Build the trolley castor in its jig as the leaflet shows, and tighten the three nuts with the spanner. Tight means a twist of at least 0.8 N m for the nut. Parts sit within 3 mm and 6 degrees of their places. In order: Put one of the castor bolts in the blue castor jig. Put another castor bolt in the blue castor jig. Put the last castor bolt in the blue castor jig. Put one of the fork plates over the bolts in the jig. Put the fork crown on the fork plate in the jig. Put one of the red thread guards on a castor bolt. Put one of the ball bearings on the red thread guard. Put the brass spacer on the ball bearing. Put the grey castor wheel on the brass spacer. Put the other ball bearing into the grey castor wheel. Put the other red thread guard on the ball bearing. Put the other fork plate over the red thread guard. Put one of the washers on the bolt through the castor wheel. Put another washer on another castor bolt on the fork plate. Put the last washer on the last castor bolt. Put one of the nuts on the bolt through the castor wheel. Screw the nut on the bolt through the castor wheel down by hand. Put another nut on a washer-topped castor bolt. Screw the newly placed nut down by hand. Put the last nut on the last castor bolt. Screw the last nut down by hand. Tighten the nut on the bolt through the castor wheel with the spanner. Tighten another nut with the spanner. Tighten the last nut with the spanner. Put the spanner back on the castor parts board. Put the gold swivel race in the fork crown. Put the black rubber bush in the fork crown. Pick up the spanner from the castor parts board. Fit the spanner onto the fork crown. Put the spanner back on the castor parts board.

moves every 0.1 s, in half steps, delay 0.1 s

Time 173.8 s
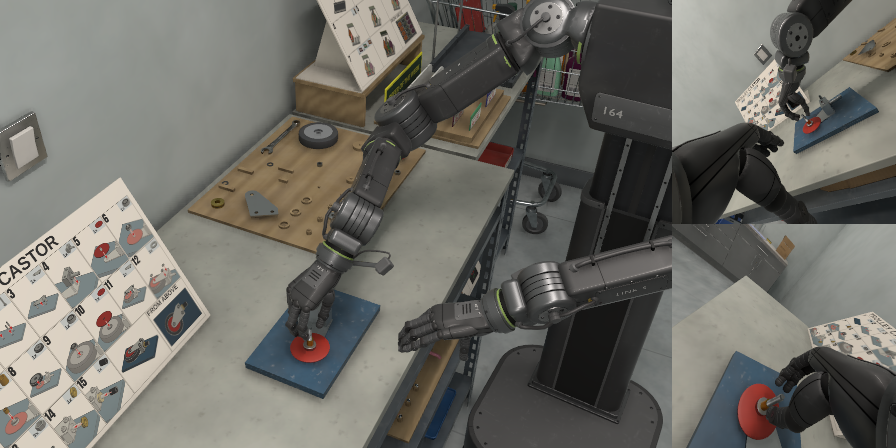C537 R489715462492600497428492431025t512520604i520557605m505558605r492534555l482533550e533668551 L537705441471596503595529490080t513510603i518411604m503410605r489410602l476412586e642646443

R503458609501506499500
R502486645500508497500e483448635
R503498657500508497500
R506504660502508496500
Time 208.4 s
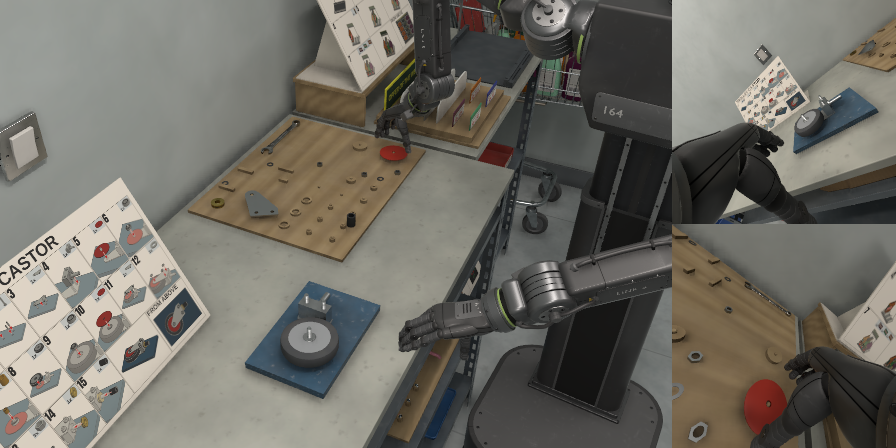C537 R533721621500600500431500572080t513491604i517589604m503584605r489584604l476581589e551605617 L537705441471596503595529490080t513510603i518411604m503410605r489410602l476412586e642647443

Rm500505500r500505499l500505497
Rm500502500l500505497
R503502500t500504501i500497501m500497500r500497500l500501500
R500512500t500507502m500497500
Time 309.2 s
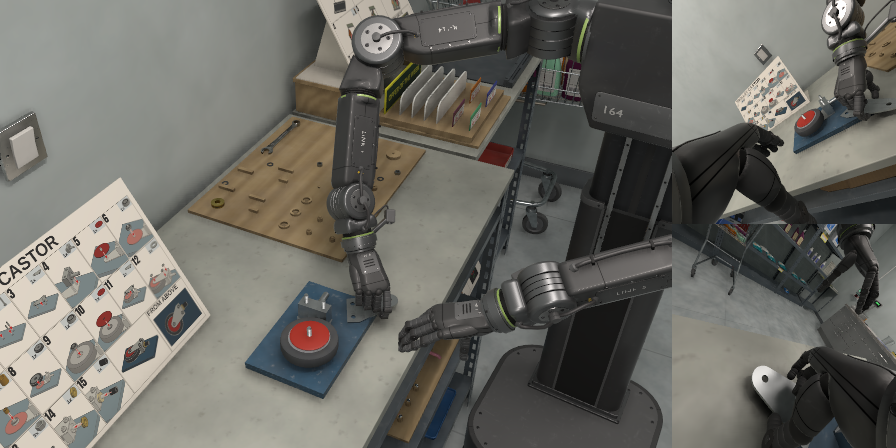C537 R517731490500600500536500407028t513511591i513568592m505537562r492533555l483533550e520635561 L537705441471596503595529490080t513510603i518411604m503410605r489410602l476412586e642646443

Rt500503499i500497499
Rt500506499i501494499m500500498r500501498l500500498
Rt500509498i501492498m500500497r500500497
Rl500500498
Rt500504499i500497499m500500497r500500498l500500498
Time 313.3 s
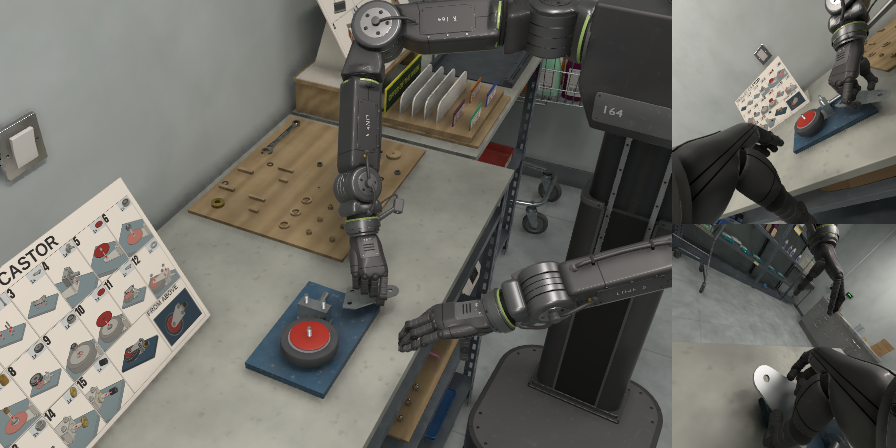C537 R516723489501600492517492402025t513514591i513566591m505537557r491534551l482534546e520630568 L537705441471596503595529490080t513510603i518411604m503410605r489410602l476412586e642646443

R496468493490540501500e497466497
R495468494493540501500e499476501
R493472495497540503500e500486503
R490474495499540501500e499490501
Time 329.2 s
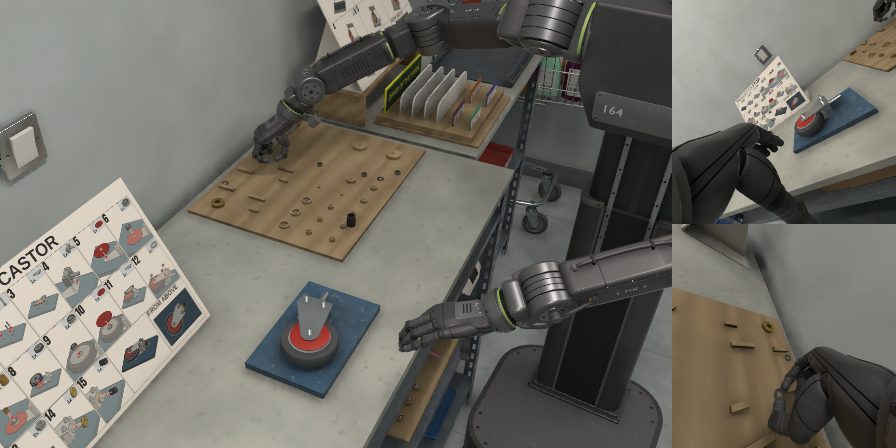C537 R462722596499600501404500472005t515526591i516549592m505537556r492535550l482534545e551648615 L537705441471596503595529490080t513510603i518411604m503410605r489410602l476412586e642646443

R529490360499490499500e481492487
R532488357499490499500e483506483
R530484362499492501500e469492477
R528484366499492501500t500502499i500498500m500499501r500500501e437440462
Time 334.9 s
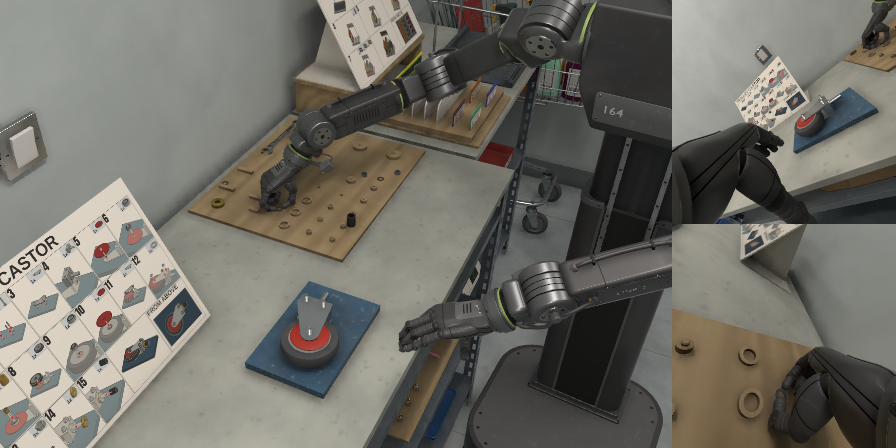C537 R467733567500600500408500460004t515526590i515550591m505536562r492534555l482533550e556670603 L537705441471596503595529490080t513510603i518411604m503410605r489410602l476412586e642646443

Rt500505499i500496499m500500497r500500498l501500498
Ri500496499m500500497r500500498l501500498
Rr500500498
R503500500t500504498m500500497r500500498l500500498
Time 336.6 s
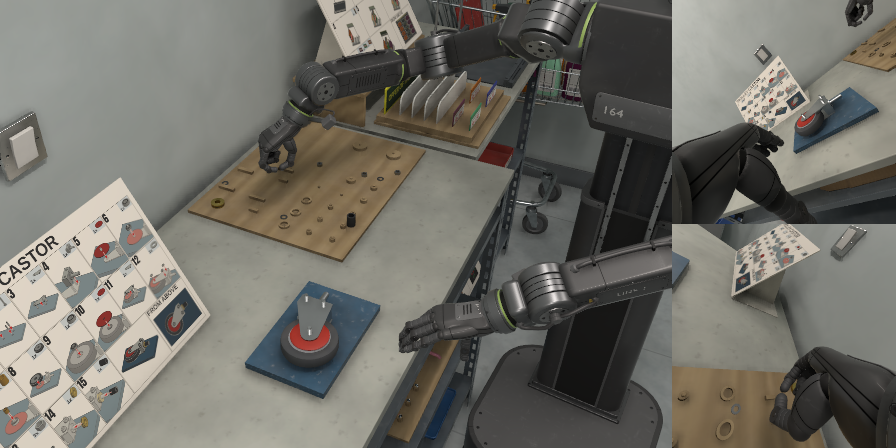C537 R469705563500600500409500459000t515530590i516546591m505536559r492534553l482533548e555662610 L537705441471596503595529490080t513510603i518411604m503410605r489410602l476412586e642646443

Rt500504500
Rt500504500
Rt500501499i501497498e491480508
Rt500504497i501494496m500500498r500500498l500500498e482448522
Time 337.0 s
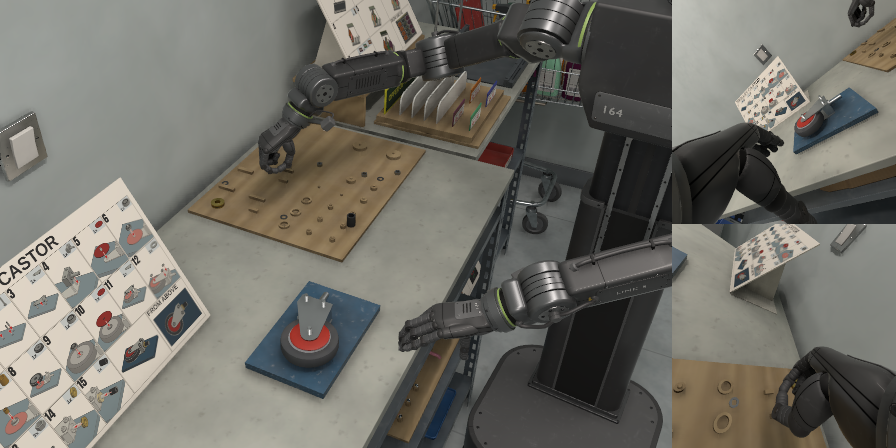C537 R468707565500600500409500459000t515534591i516544592m505537562r492534555l482533550e556662610 L537705441471596503595529490080t513510603i518411604m503410605r489410602l476412586e642646443

R501498501m500500497l501500498e474422528
Rt501504498i501495497r500500497l501500498e467410523
Rm500500497l501500498e465410515
Rr500500498l500500498e467412508
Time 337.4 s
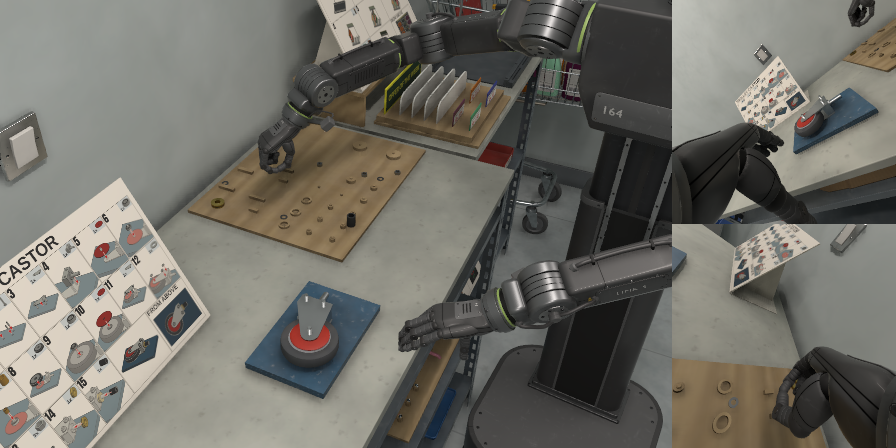C537 R468707566500600500409500459000t514534590i516543592m506537560r492534553l483533548e552651614 L537705441471596503595529489080t513510603i518411604m503410605r489410602l476412586e642646443

Rm500500497r500500498l500500498e469418501
Rr500500498l500500498e468424494
Rm500500497r500500498e468428488
Rr499501498l500501499e470436484
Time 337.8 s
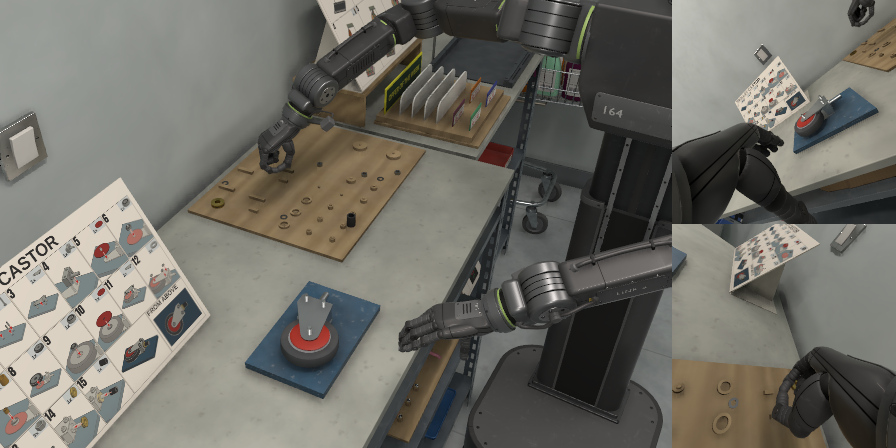C537 R468707566499600500409500460000t515534590i516543592m506537556r492534551l482533546e547636615 L537705441471596503595529490080t513510603i518411604m503410605r489410602l476412586e642646443

Rm500501498l500501499e474442483
Rl500501499e474448480 Le496500504
Rr500501499e476452479 Le499500501
Re480468480
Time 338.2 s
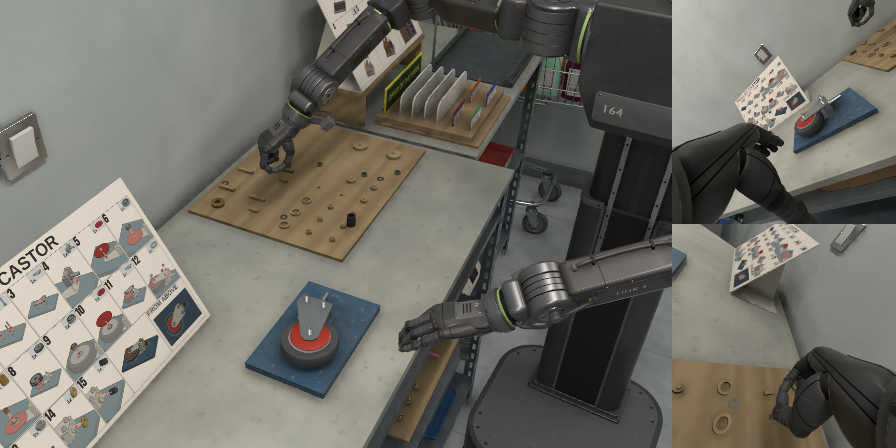C537 R468707566500600500409500460000t515534590i516543592m506538554r491534549l482534544e542626613 L537705441471596503595529490080t513510603i518411604m503410605r489410602l476412586e642646443

hold
Rr500501500
hold
hold
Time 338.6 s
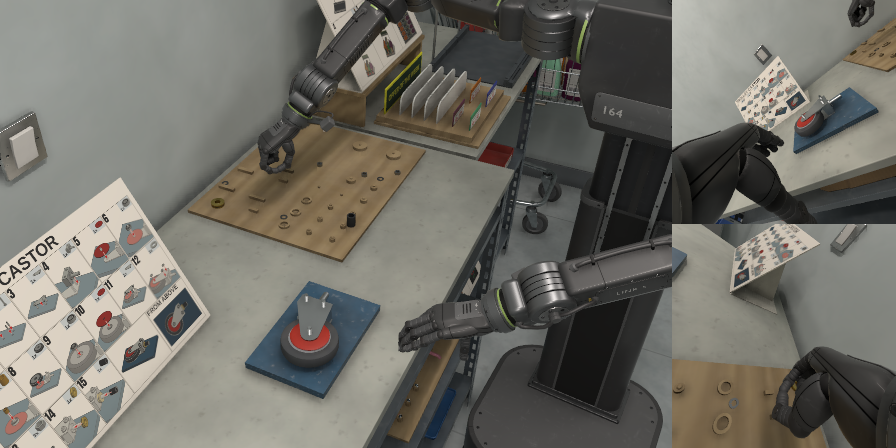C537 R468707565500600500409500459000t515534590i516543592m506538554r492535548l482534544e540621611 L537705441471596503595529490080t513510603i518411604m503410605r489410602l476412586e642646443

R506512495500520500500t501503498i501496497m500500501
R509526489500540500500t500498500i500503499m500499503r500500501l500500501
R511536485500558500500t500490500i499511500r500498505l500499503
R511536485500566503500t499487501i498515501m500500505r500499504l500499505
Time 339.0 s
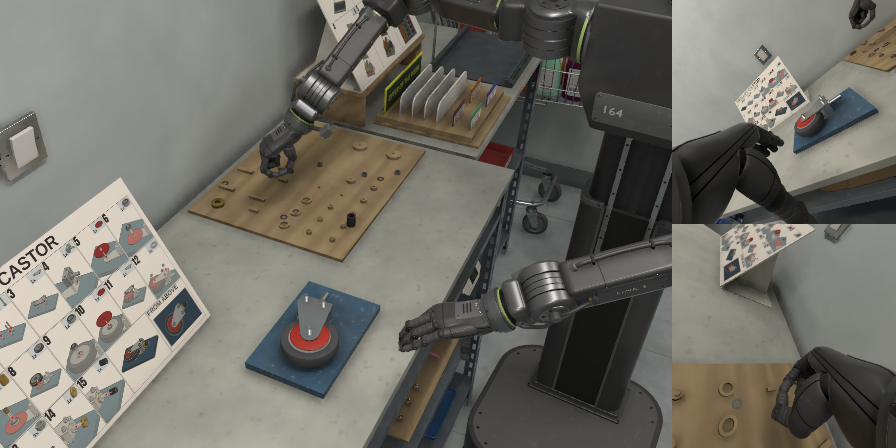C537 R469710564500600500404501473000t515533590i516544591m506537556r492536549l482534545e540623610 L537705441471596503595529490080t513510603i518411604m503410605r489410602l476412586e642646443

R510538484500572503500m500500505l500499504
R510538484500574503500t500495500i499506500m500500505r500500502l501499502
R508540485500574500500l500500501
R508540488500574500500r500500502l500500501
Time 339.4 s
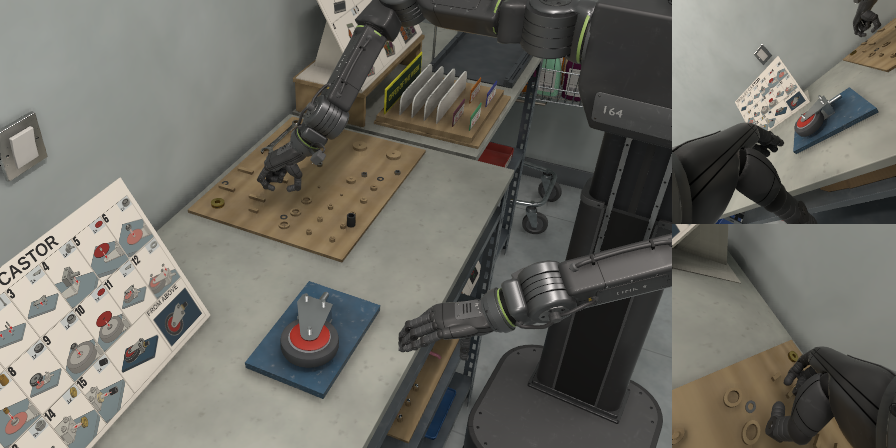C537 R470717561500600500401500516014t514521591i514558592m506537562r492534553l482533549e534627604 L537705441471596503595529490080t513510603i518411604m503410605r489410602l476412586e642646443

R506540492500570500500l500500501
R507538496501564501500r500500501
R506526498501544501500
hold
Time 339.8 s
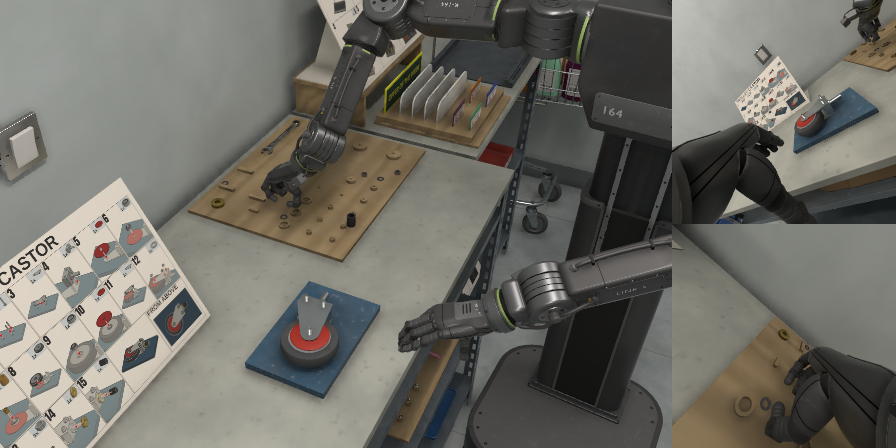C537 R471725560499600500416500554014t514521590i514558592m506537562r492534555l482533550e527628591 L537705441471596503595529490080t513510603i518411604m503410605r489410602l476412586e642646443

R506502500501508499500
R504498502
hold
hold
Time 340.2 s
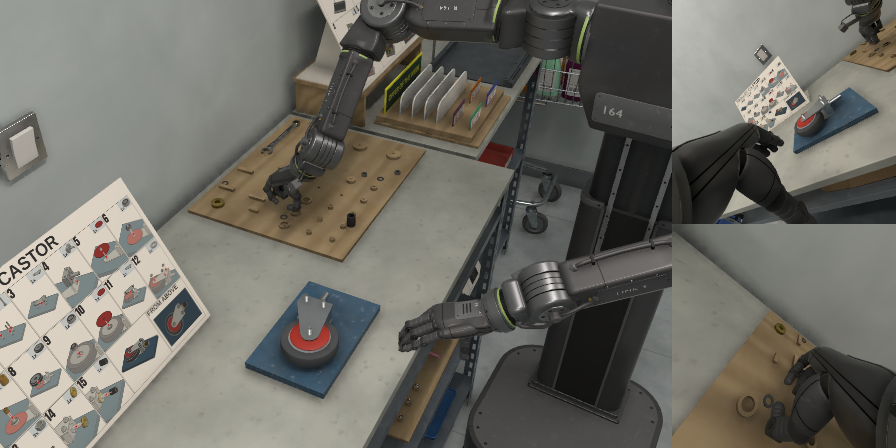C537 R471726560500600500420499559014t514521590i514558592m506537562r492534555l482533550e525629588 L537705441471596503595529489080t513510603i518411604m503410605r489410602l476412586e642646443

hold
hold
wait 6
R501510501
R501520501
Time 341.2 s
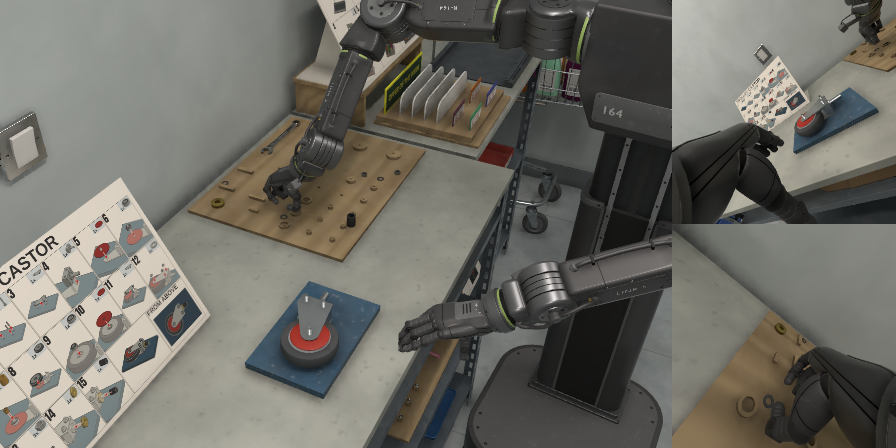C537 R471726560500600500419500559014t514521590i514558592m506537562r492534555l482533550e525629588 L537705441471596503595529490080t513510603i518411604m503410605r489410602l476412586e642646443

R501528501
R501530501
R503526500e496516480
R503518500499500501500
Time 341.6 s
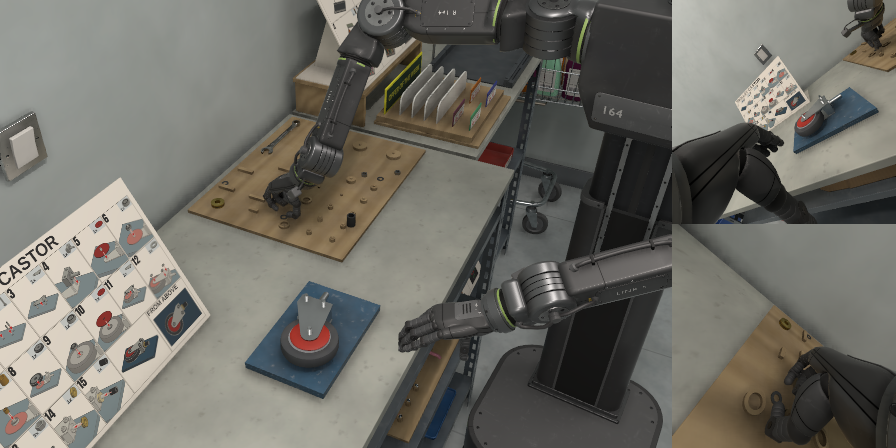C537 R470731560500600501420500559014t514521590i514558592m506537562r492534555l482533550e524631584 L537705441471596503595529490080t513510603i518411604m503410605r489410602l476412586e642646443

R504510502
hold
hold
hold
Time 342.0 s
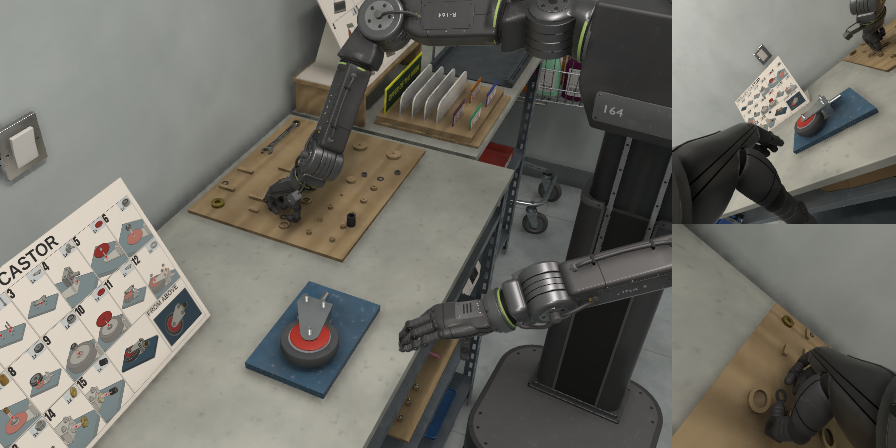C537 R471733560499600500420500559014t514521590i514558591m506537562r492534555l482533550e524632583 L537705441471596503595529490080t513510603i518411604m503410605r489410602l476412586e642646443

Rt500502500i500498501
R503500500t500505500i500496501
hold
Ri500496500
Ri500496500
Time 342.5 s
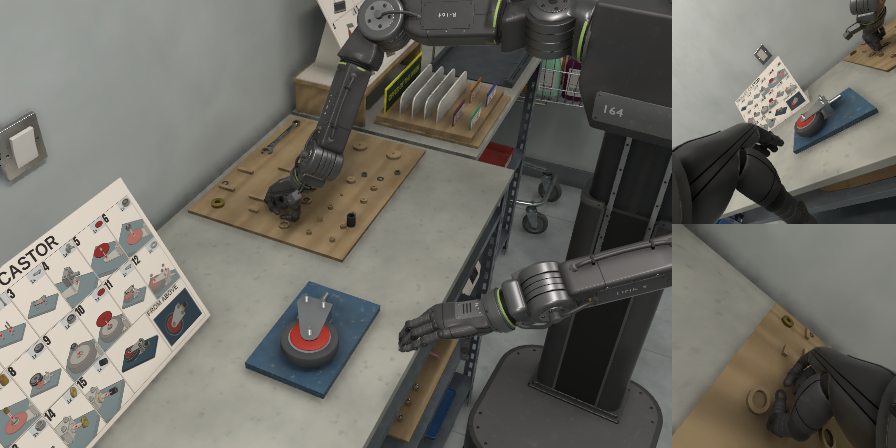C537 R470733560499600500420499559008t514525590i515555591m506537562r492534555l482533550e524632583 L537705441471596503595529490080t513510603i518411604m503410605r489410602l476412586e642646443

Rt500501500i500496501
Rt500502500i500496501
Ri500496501
Rt500503501i500496501
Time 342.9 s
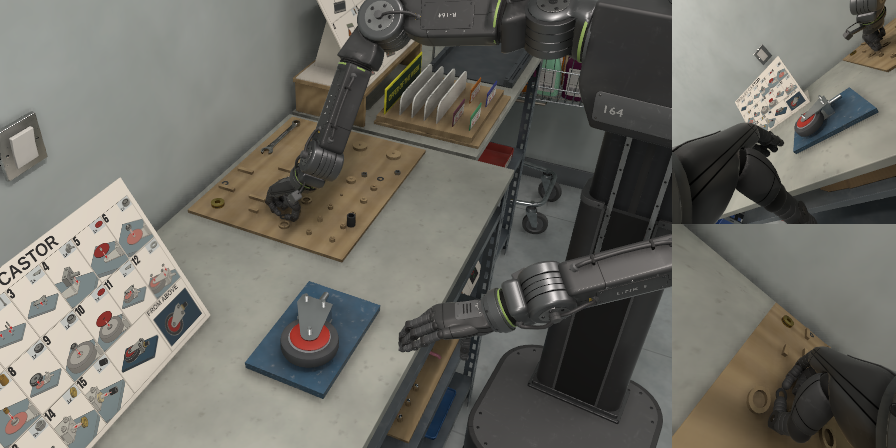C537 R470733560499600500420500559004t514527590i515550591m506537562r492534555l482533550e524632583 L537705441471596503595529490080t513510603i518411604m503410605r489410602l476412586e642646443

Rt500500499i500499499
Rt501503498i501497498m500500498r500500499l500500498
Rt501506497i501494497m500500497r500500498l501500498
hold
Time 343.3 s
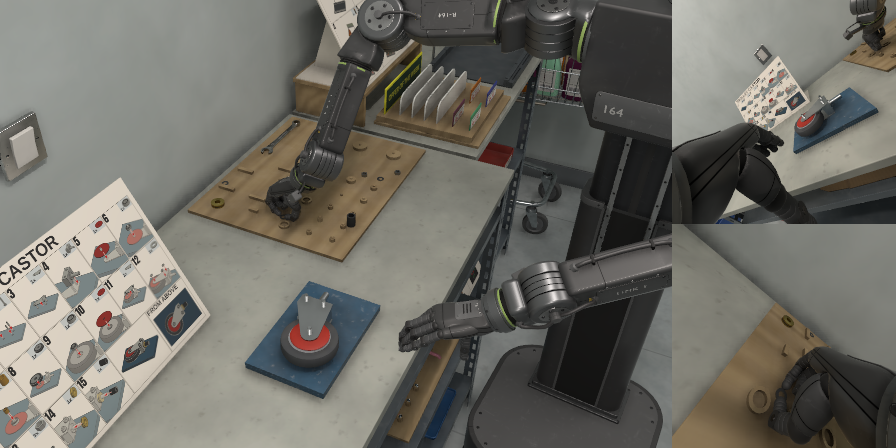C537 R470733560499600500420500559004t515526590i515550591m506537562r492534555l482533550e524632583 L537705441471596503595529490080t513510603i518411604m503410605r489410602l476412586e642646443

Rm500500497r500500498l501500498
Ri501493497r500500498
Rt500507497m500500497r500500498l500500498
R503498500
R503496500m500500497r500500498l500500498
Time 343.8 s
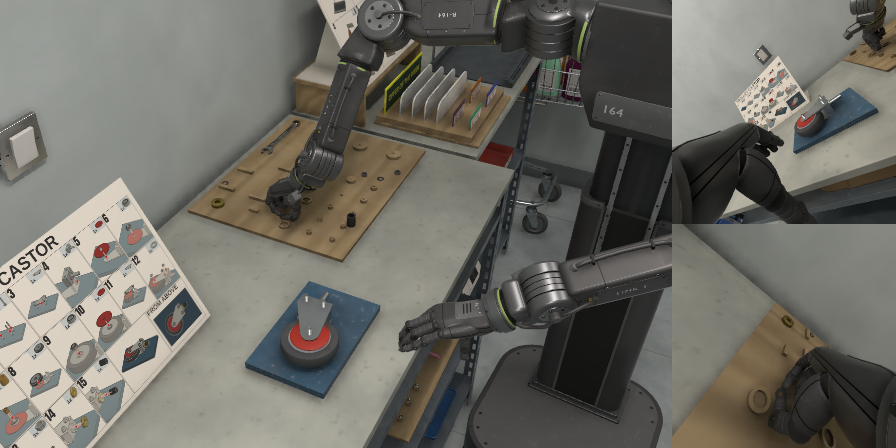C537 R470733560499600500420500559004t515527590i515550591m506537557r492534551l482533546e524632583 L537705441471596503595529490080t513510603i518411604m503410605r489410602l476412586e642646443

R503494500
R503488500
R503486500t500506497i501494497m500501498r500500498l500501498
R503488500t500504498i500496498r500501498l500501499
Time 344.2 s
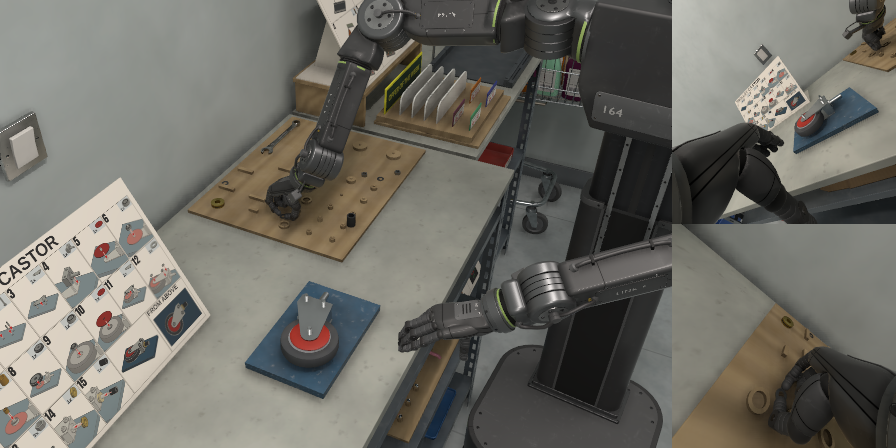C537 R470732560500600500420500559004t515527590i515550591m506537554r492534550l482533545e524632584 L537705441471596503595529490080t513510603i518411604m503410605r489410602l476412586e642646443

Rt500503499i500497499m499500500
R503496500m500499502r499501500
Rr499500501l500500501
Rm500500502
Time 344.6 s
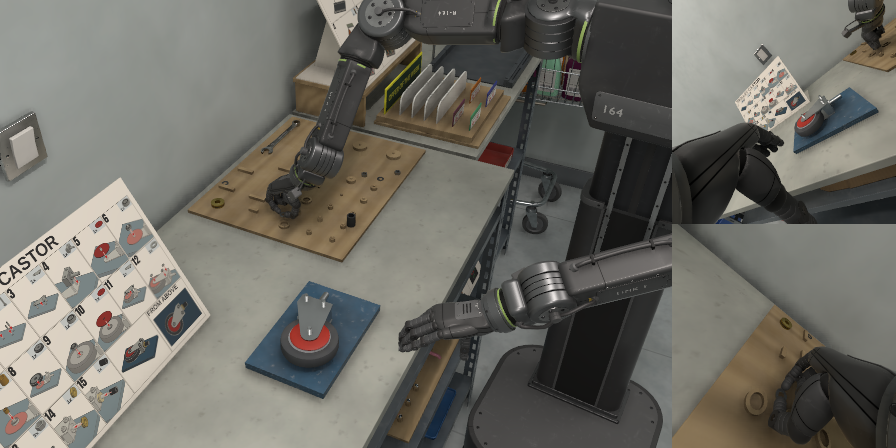C537 R470731560500600500420500559004t515526590i515550592m506537555r491535548l482534544e524632584 L537705441471596503595529490080t513510603i518411604m503410605r489410602l476412586e642646443

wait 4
R503490500
R503480500
R504468502500498500500
R504460502500494500500
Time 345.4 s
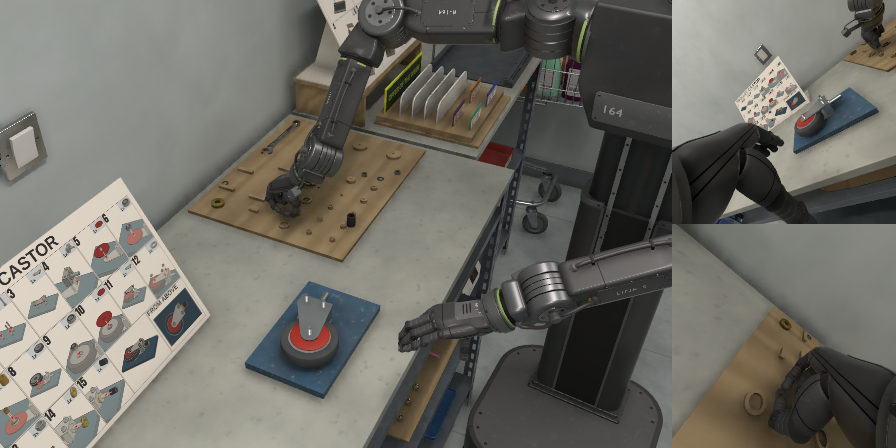C537 R470730560500600500419500559004t515526590i515550592m505537556r491535549l482534545e524631585 L537705441471596503595529490080t513510603i518411604m503410605r489410602l476412586e642646443

R506456489500488500500
R507456472500482500500
R512464450500478500500
R516474430500474500500i501497498r500500501
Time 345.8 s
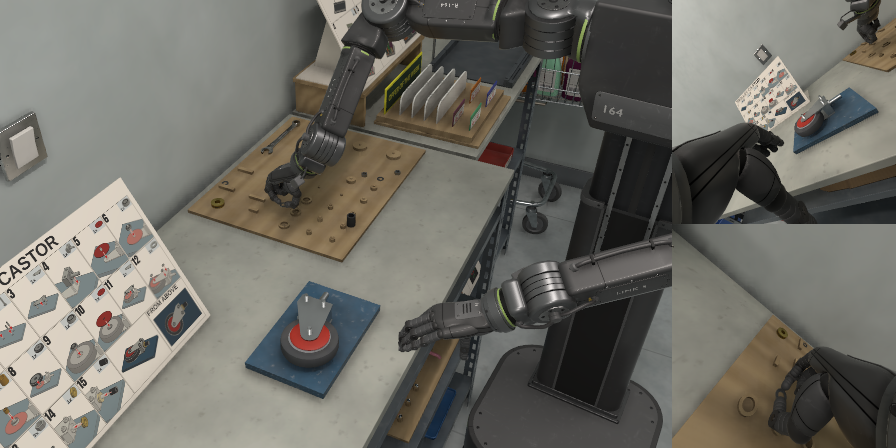C537 R471723558500600500416500554004t515526590i515550592m505537556r491535549l482534545e526629590 L537705441471596503595529490080t513510603i518411604m503410605r489410602l476412586e642646443

R520484413500468500500
R520490402500464500500
R521492394500462500500
R521492385499460499500
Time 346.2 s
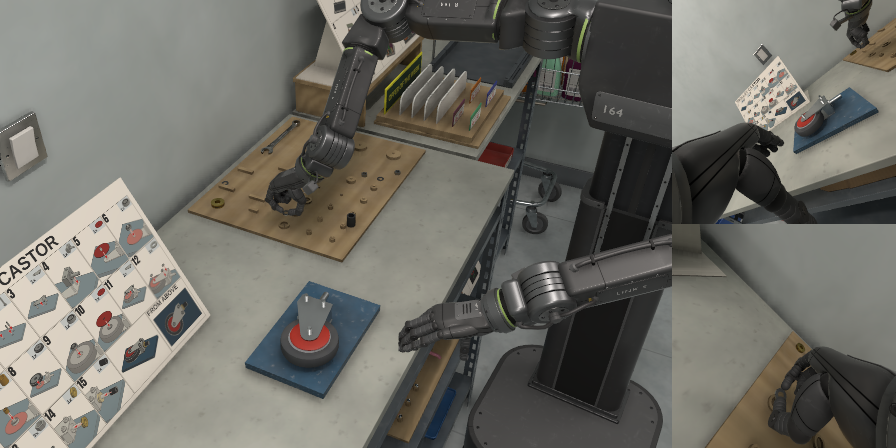C537 R474719544500600500407500538004t515526591i516549591m505537556r491535550l482534545e525629587 L537705441471596503595529490080t513510603i518411604m503410605r489410602l476412586e642646443

R523490378499458499500
R522488374500456500500e480504435
R522486374499456501500
R522484374499456501500
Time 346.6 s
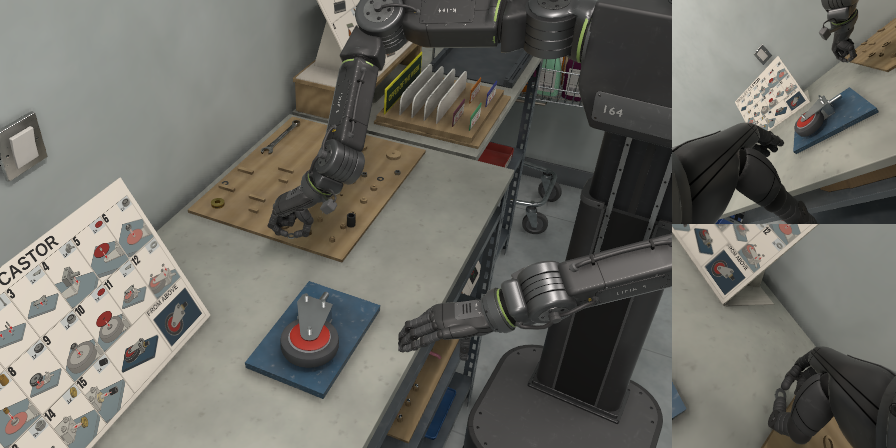C537 R477718523501600500401500513004t515526591i516549591m505537556r491535550l482534545e522630578 L537705441471596503595529490080t513510603i518411604m503410605r489410602l476412586e642646443

R525484380500456500500
R525484380500456500500
R523486381500456500500t500504498i500496498r500501499
R525488380497458500500m500500499
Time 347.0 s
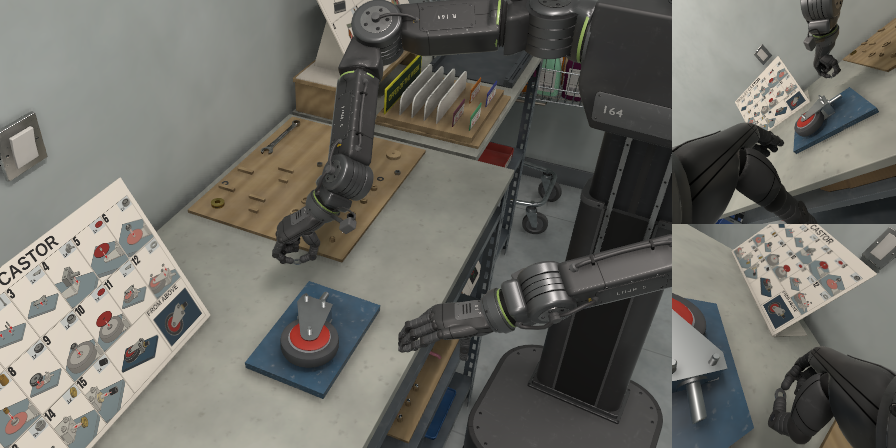C537 R481716501500600501401500486004t515526591i516549591m505537556r491535550l482534545e520631566 L537705441471596503595529490080t513510603i518411604m503410605r489410602l476412586e642646443

R523490387497460500500t501505498i501495498m500500498r500501498l500501499e498502422
R522490395499464501500t501506497
R519490406499468501500t501507497i501494497m500500498l500501499
R519492416499470501500r500500499
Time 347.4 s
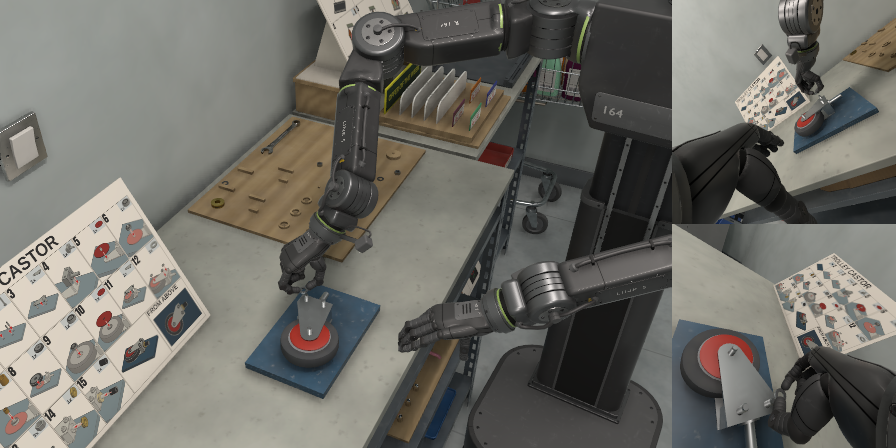C537 R485715480500600500407501462004t515526591i516549592m505537554r491536548l482535544e519632553 L537705441471596503595529490080t513510603i518411604m503410605r489410602l476412586e642646443

R517496429500474500500t500508497i501493497l500500499
R514502440500478500500
R511510455499486501500
R508514469499492501500
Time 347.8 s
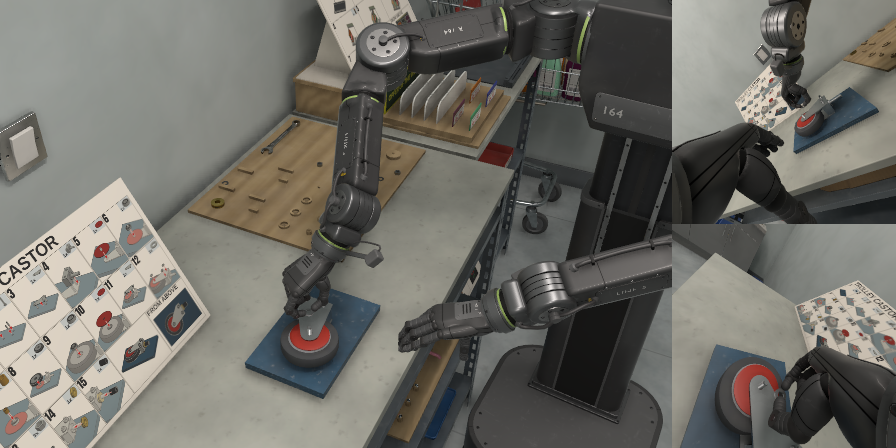C537 R487714466500600501415501447004t514527591i515549592m505537553r491536547l481535543e520633544 L537705441471596503595529490080t513510603i518411604m503410605r489410602l476412586e642646443

R505512485t501507497m500501500
Rt501504498i501496498
Rm500500501r500500501l501500501
R504498502m500499502
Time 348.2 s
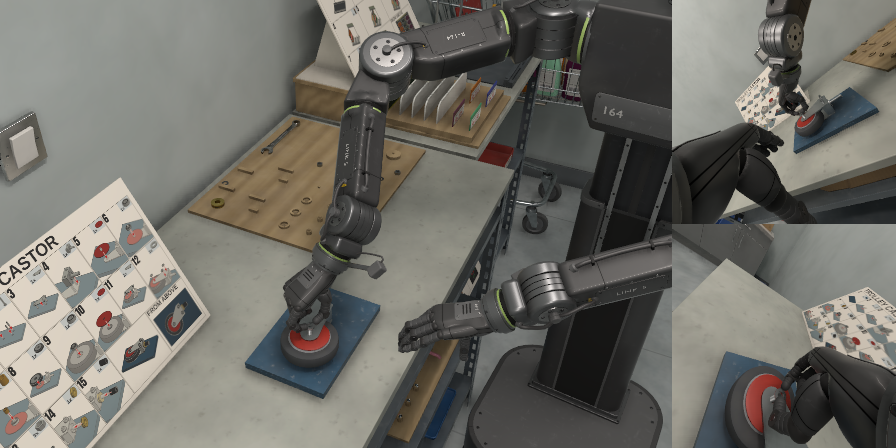C537 R488717462500600501417500444004t515527591i515549592m505538553r491536547l481535543e521634540 L537705441471596503595529490080t513510603i518411604m503410605r489410602l476412586e642646443

Rm500499502r500500502l501499502
Rm500500502
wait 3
R500496500
R496496501
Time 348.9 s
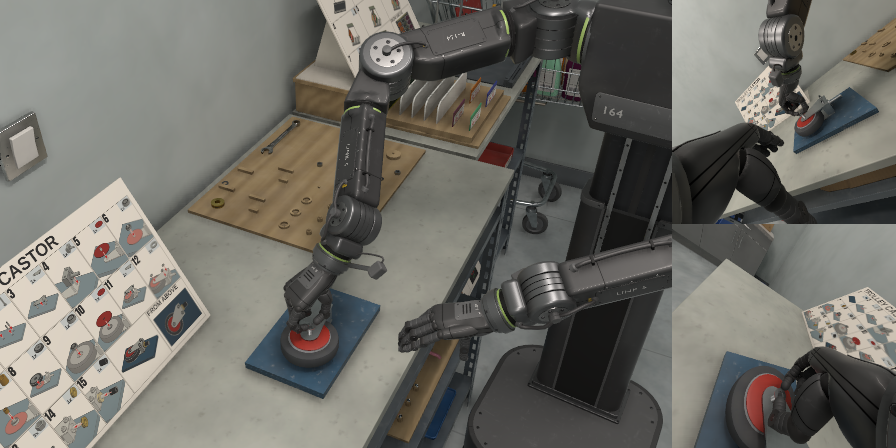C537 R488717462500600500417500444004t515527591i516549592m505537556r491536550l482534545e521635540 L537705441471596503595529490080t513510603i518411604m503410605r489410602l476412586e642646443

hold
hold
hold
hold
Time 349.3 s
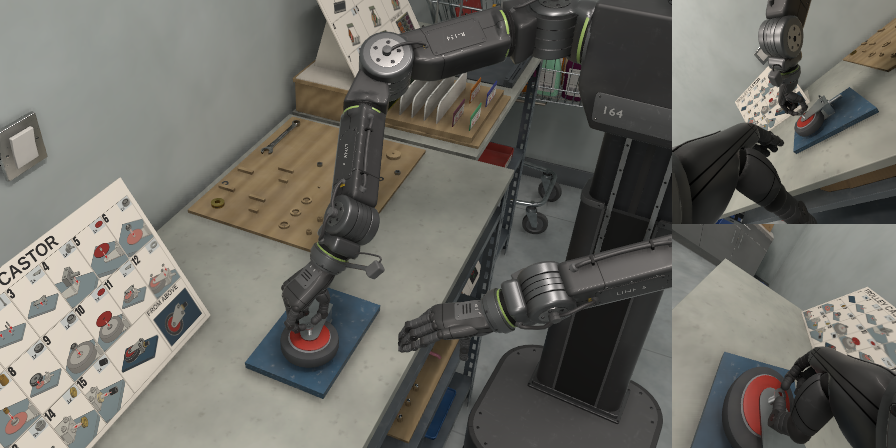C537 R487716462500600500417500444004t515527591i516549592m505537556r491536550l482534545e521635540 L537705441471596503595529490080t513510603i518411604m503410605r489410602l476412586e642646443

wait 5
R504500502
R504504502
R503506503
R503506503
R503508503
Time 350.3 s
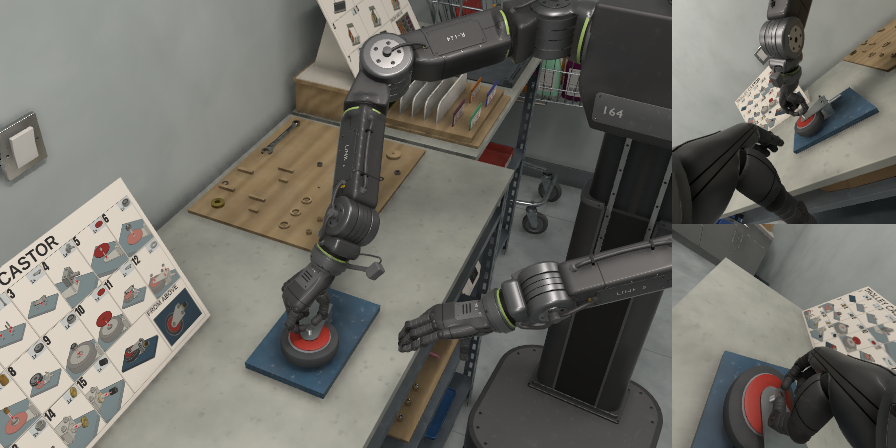C537 R487717462500600500417500444004t515527591i516549592m505537556r491536550l482534545e522635540 L537705441471596503595529490080t513510603i518411604m503410605r489410602l476412586e642646443

R504510502
R504512502
R504512502
hold
